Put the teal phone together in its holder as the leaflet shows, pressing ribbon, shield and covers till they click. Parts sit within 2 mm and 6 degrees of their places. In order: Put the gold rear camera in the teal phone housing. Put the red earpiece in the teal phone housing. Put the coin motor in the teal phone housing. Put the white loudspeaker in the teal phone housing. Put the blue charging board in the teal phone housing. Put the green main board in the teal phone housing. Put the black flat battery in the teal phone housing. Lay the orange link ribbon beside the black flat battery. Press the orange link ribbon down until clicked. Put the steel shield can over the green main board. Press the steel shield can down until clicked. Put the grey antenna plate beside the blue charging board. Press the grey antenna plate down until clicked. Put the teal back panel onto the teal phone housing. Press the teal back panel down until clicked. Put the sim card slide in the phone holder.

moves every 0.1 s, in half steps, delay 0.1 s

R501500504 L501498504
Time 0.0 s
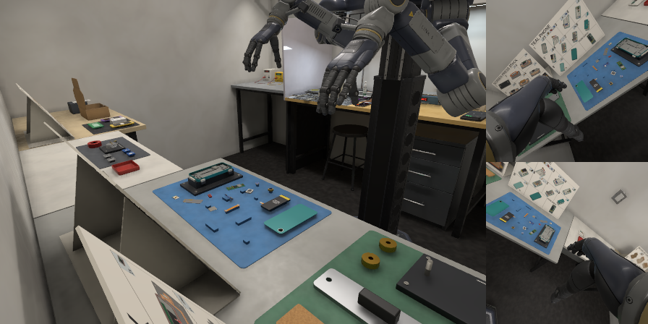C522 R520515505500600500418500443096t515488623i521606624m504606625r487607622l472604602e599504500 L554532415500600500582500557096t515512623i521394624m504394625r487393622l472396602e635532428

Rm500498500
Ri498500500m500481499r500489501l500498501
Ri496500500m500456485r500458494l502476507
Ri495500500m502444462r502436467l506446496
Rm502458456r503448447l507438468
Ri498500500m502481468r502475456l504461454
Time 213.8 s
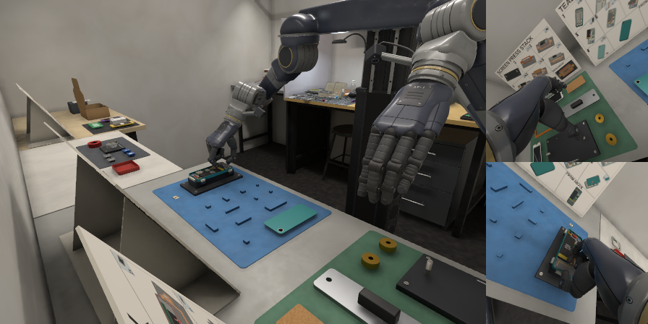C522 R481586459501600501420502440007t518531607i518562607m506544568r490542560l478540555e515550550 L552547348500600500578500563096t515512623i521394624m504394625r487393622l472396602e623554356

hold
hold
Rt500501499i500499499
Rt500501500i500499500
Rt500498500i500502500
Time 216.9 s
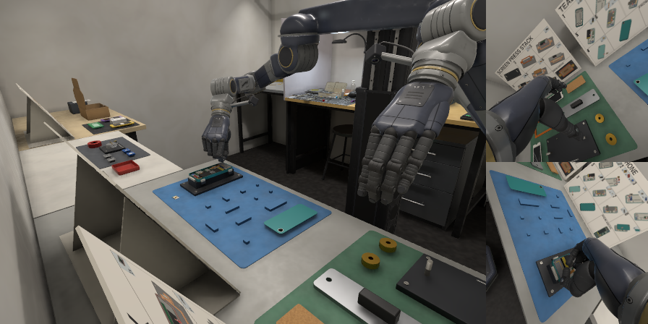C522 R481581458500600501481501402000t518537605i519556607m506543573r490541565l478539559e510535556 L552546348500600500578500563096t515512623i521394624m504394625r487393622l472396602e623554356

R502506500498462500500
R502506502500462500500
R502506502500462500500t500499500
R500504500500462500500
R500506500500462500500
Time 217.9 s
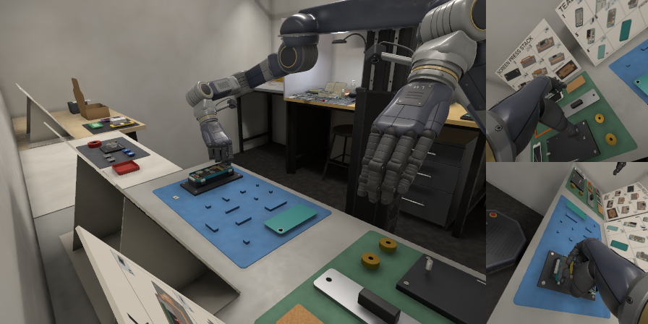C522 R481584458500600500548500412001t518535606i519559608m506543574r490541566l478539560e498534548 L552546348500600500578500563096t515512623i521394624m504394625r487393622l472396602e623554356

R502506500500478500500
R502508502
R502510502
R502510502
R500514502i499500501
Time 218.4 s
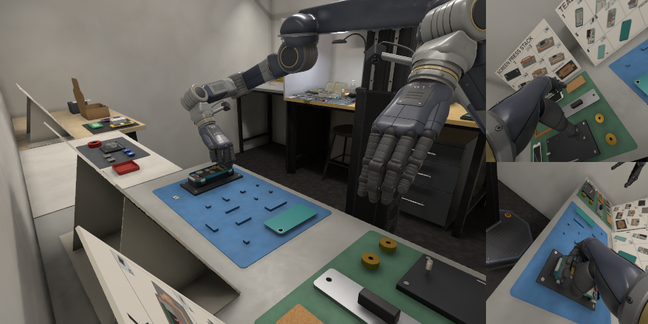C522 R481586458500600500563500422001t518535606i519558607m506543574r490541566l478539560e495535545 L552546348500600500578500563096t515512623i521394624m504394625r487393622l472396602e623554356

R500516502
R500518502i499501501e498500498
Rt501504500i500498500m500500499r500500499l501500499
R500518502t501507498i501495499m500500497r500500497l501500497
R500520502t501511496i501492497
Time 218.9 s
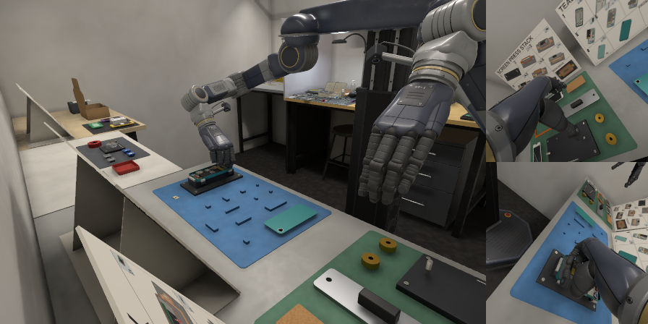C522 R481587457500600499563500422000t517536605i519558606m506543574r490541566l479539560e495534545 L553547348500600500578500563096t515512623i521394624m504394625r487393622l472396602e623554356

R499520504t501509496i501492497m500500497r500500497l501500497
Rt501505498i501495499m500500497r500500497l501500497
Rt500502500i500497501m500500497
Rt500499501i500498502m500500497r499500497l500500498
R497510508t500498501i500500502m500500497r499500497l500500498
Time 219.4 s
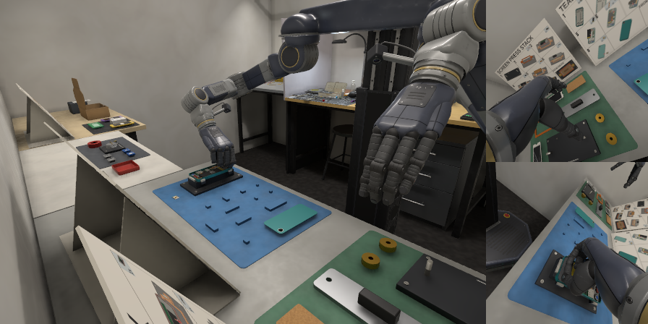C522 R482587457501600498563498422000t518543603i519554604m507543569r491540561l480539555e495535545 L553547348500600500578500563096t515512623i521394624m504394625r487393622l472396602e623554356

R497502508t500496502i500501503m500500497l500500498
R497494507r500501498l500501499
R499486506t500494502i499504503m500500505r500500505l500500504
R501476504i499504502m500501507r500500505
R502470502i499503501m500500506
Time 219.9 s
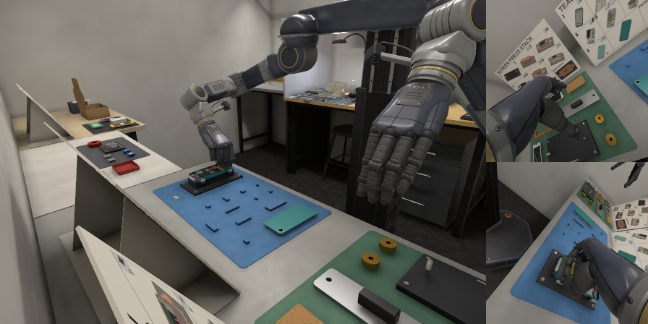C522 R481585458500600500562500422000t518537605i519557607m507543568r490540561l479539555e495534545 L552546348500600500578500563096t515512623i521394624m504394625r487393622l472396602e623554356

R502472500t500499501r500500502l500500502
R502476500m500500502r500500502l500500502
R502482500r500500502
R502490500r500500502
R502496502
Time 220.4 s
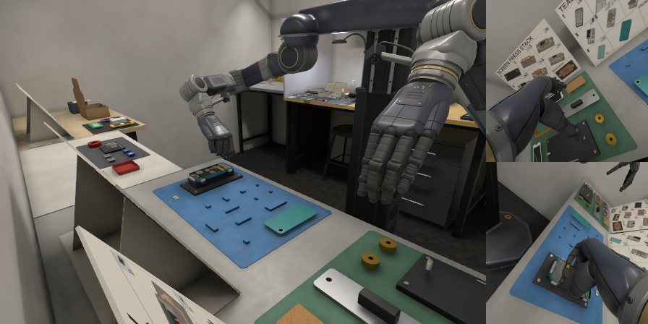C522 R481579458500600500562500422001t518535606i518559608m507544574r490540565l478539559e494531545 L552546348500600500578500563096t515512623i521394624m504394625r487393622l472396602e623554356

R502498502
hold
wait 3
R515500480t499492500i499508500e488496488
R530500455t498483501i498517499e476496475
R543498437t497479506i497521504e468500462
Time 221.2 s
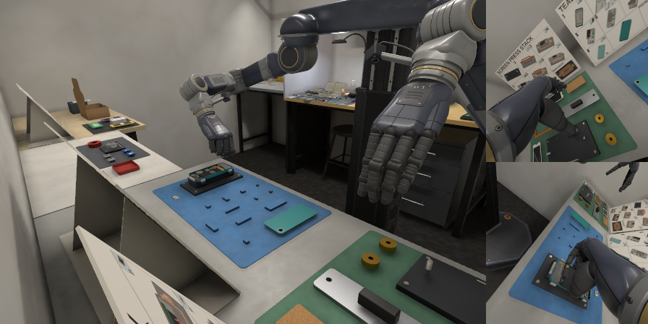C522 R481578457500600500562500422001t518535606i518559608m507544574r490540566l478539559e493531545 L552546348500600500578500563096t515512623i521394624m504394625r487393622l472396602e623554356

R550498428t498485504e464504451
R555500421t499492503e461504441
R557500419e460504433
R559498419e461502425
R558498417e464500418
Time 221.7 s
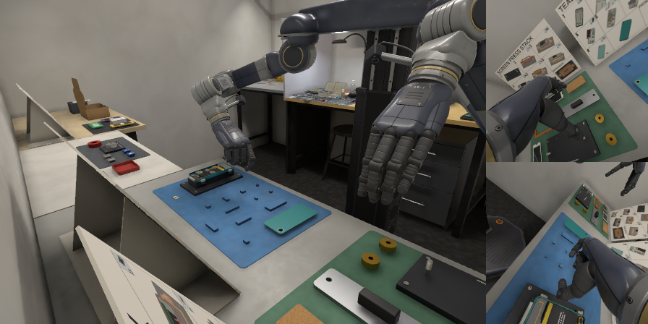C522 R494579438500600501563501422034t515513611i515581612m507544574r490540566l478539559e482531530 L552547348500600500578500563096t515512623i521394624m504394625r487393622l472396602e623554356

R556498417e469500412
R556498417e474500409
R556498417e480498406
R557500419e488498403
R557506419e496500402
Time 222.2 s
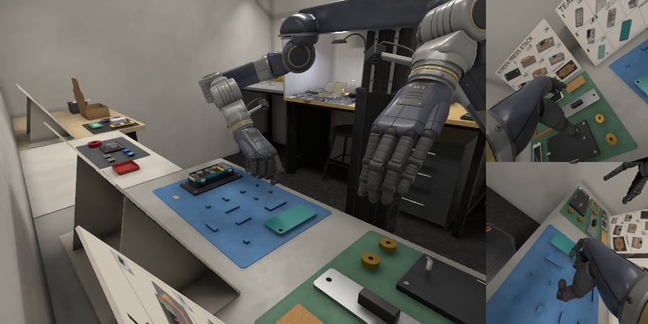C522 R509578415500600501563501422035t515513611i515581612m507544574r490540566l478539559e474530505 L552546348500600500578500563096t515512623i521394624m504394625r487393622l472396602e623554356

R553512423e504504406
R540528442e510512432
R527540464e512520458
R514538484e510520482
R504524497
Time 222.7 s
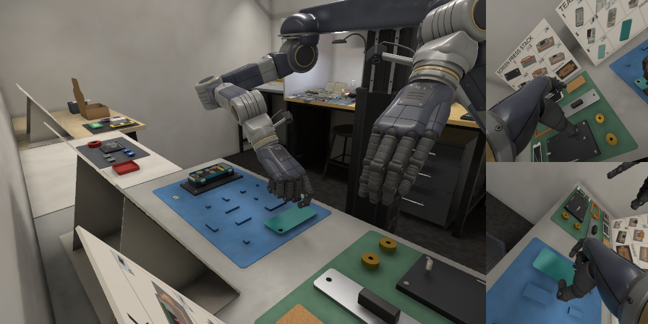C522 R523584394500600501563501422035t515513611i515581612m507544574r490540566l478539559e475532484 L553547348500600500578500563096t515512623i521394624m504394625r487393622l472396602e623554356

R498514502
R499508504
hold
hold
hold
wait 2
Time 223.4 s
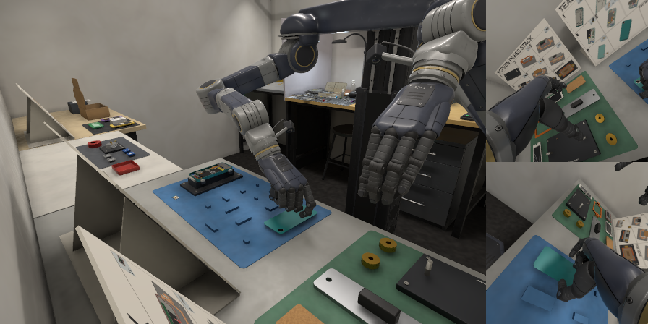C522 R523588393500600500562500422035t515513611i515581612m507544574r490540566l478539559e476534484 L552547348500600500578500563096t515512623i521394624m504394625r487393622l472396602e623554356

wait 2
R502514500500502500500
R502526500
R502524500500502500500
R500514500
R500506502
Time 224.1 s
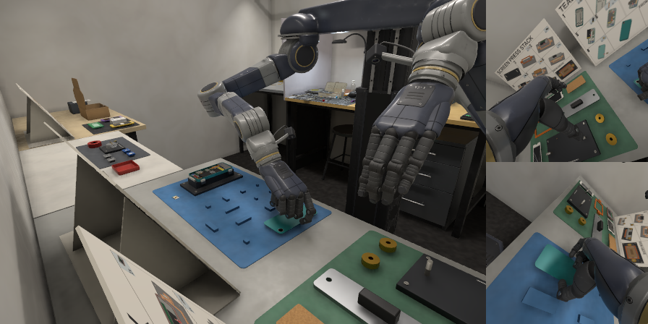C522 R524592393500600500561500421035t515513611i515581612m507544574r490540566l478539559e477537484 L552547348500600500578500563096t515512623i521394624m504394625r487393622l472396602e623554356

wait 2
Ri501495496
Ri501497498
R500500502t500503499i500498500m500500499r500500499
Rm500500497r500500497l501500498
R501494504t500504498
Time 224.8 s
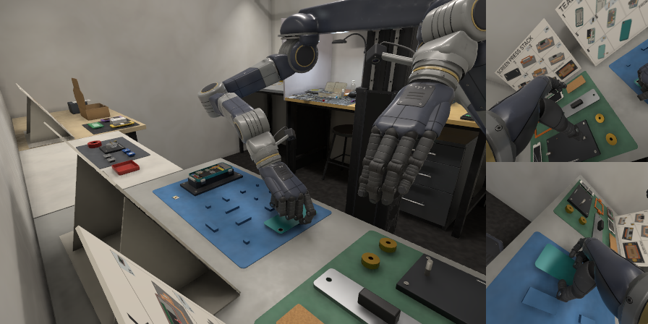C522 R524593393500600500561500421034t515512611i516579610m507544574r490540566l478539559e477537484 L552547348500600500578500563096t515512623i521394624m504394625r487393622l472396602e623554356

R499486504i500498500m500500497r500500497l501500497
R495480509m500500497r500501498
R488478516r500501498l500501498
R485480520e491488524
R481486525t500502500e492490527
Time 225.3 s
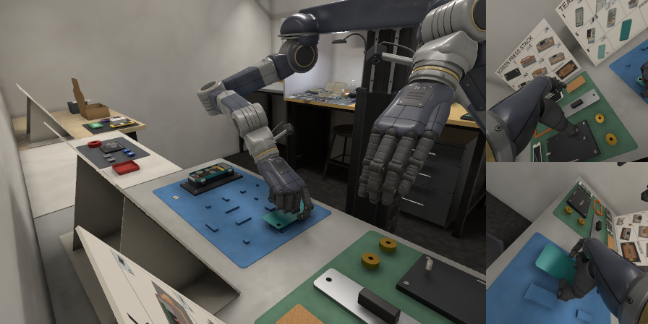C522 R523590394500600500561500421033t515514610i515580611m507544569r490540562l479539556e476536486 L552547348500600500578500563096t515512623i521394624m504394625r487393622l472396602e623554356

R482494527e496496527
R483496525e498500527
R488498518e499500520
R495498509
hold
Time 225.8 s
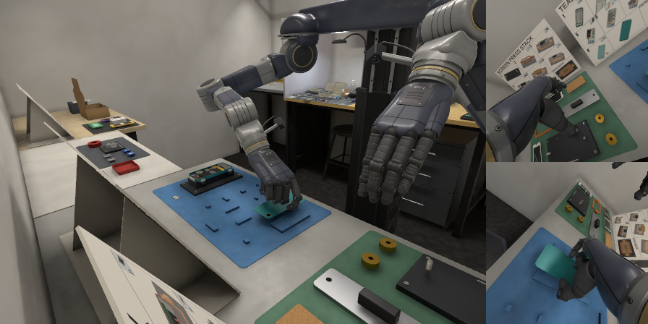C522 R517588400500600500561500421033t515514610i515580611m507544568r490541561l479540555e475534493 L552547348500600500578500563096t515512623i521394624m504394625r487393622l472396602e623554356

R500500502
hold
R497488507
R488468516
R472462530
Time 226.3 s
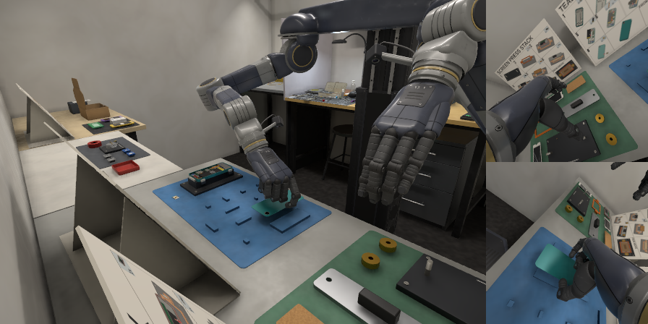C522 R517586402500600500561500421033t515514610i515580611m507544568r490541561l479540555e475534493 L552547348500600500578500563096t515512623i521394624m504394625r487393622l472396602e623554356

R453472551500500498500e497488561
R441486567500498498500e503496578
R434494574e512502583
R432498575e518504578
R432500575e521502574
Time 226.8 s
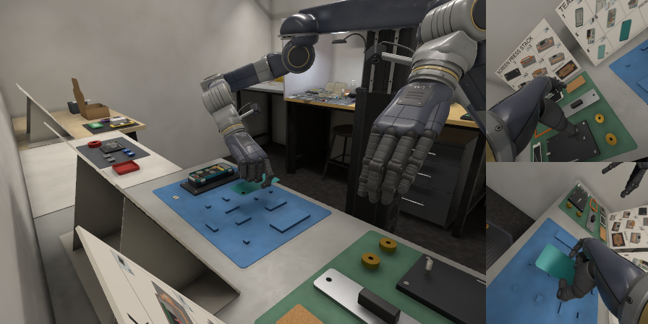C522 R502581417500600499562499422033t515514610i515580611m507544568r490541561l479540555e475532511 L552546348500600500578500563096t515512623i521394624m504394625r487393622l472396602e623554356

R432500573500498498500e524502567
R432500573e525500559
R434500574e524498553
R434500574e523498547
R437500568500498500500e519498536
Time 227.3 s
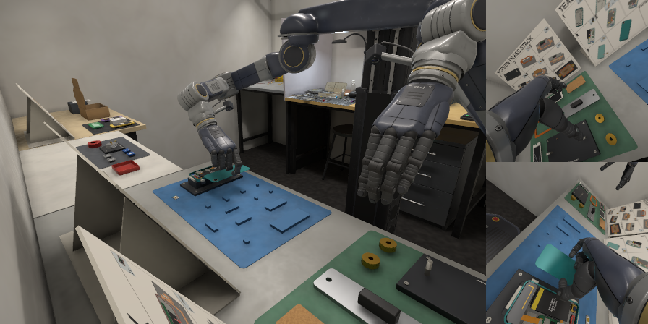C522 R483581438501600499563498422033t515514610i515580611m507544568r490541561l479540555e482533529 L552547348500600500578500563096t515512623i521394624m504394625r487393622l472396602e623554356

R448504558e514496526
R462506544e509496517
R476508528
R490508512
R497506505
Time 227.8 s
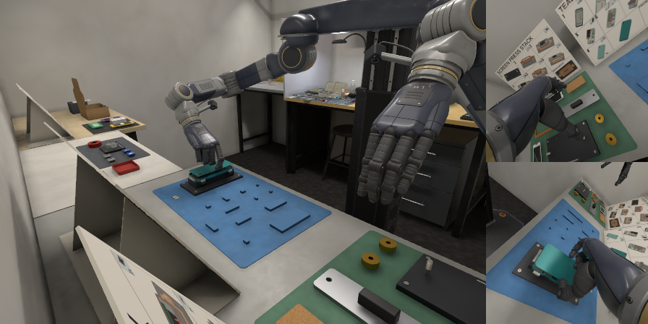C522 R472583450502600498563498423033t515514610i515580611m507544568r490541561l479540555e487532536 L552546348500600500578500563096t515512623i521394624m504394625r487393622l472396602e623554356

R500504502
hold
hold
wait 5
R502500500
R502504500
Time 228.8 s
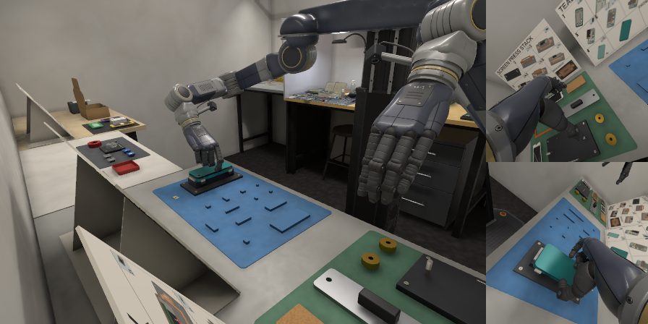C522 R471584450502600499563498423033t515514610i515580611m507544568r490541561l479540555e487533536 L552546348500600500578500563096t515512623i521394624m504394625r487393622l472396602e623554356

hold
R502502502
R502502502
hold
hold
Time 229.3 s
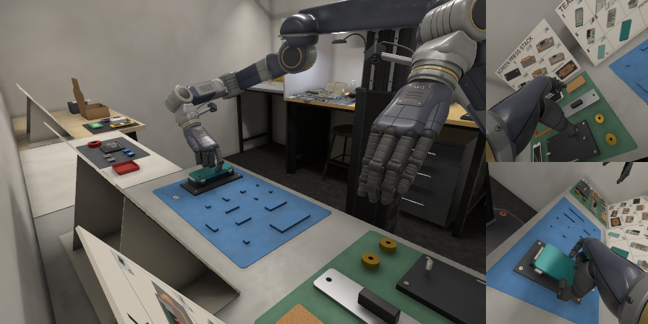C522 R472585450502600499563498423033t515514610i515580611m507544568r490541561l479540555e487533536 L552546348500600500578500563096t515512623i521394624m504394625r487393622l472396602e623554356

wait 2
Rt500501500i500499499
Rt499500500i500499500
Rt500498503i500502503
Rt499498504i500503505
Rt499497506i500504506
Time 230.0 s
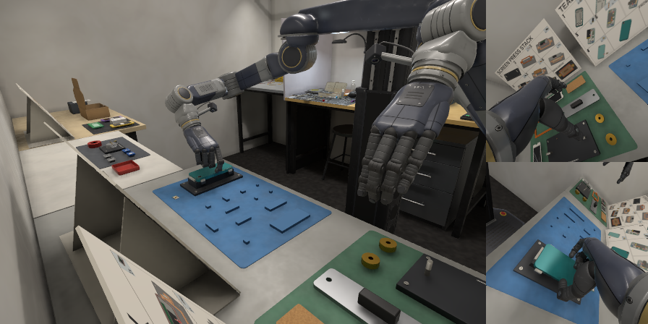C522 R472584450502600499563498423034t515514611i515581613m507544568r490541561l479540555e487533536 L552546348500600500578500563096t515512623i521394624m504394625r487393622l472396602e623554356

R500502500t499497505i500503504
hold
Rt499496503i500500501
hold
Rt499495502
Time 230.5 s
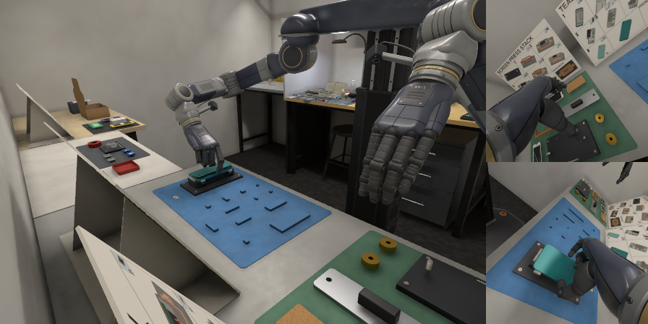C522 R472583450501600499563499422036t515513615i515585618m507544568r490541561l479540555e487533536 L553547348500600500578500563096t515512623i521394624m504394625r487393622l472396602e623554356

R498504502t499494502
R498492502t500494502
R500474502m500500501r500500501l500500501
R502458502t501500500i500501500m500500503r500500502l500500502e497480507
R504464501m500500504r500499503l500499503e494480503
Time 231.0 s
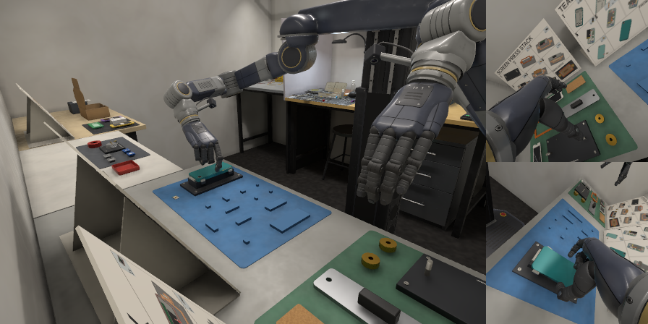C522 R471580450501600499563498423041t515508617i515584618m507544569r490541562l479540556e486532536 L552547348500600500578500563096t515512623i521394624m504394625r487393622l472396602e623554356

R502482502m500500504r500500502
Rr500500502l500499502
Rr500500502
Rm500500501
R502502500t500506492i501492490l501500501
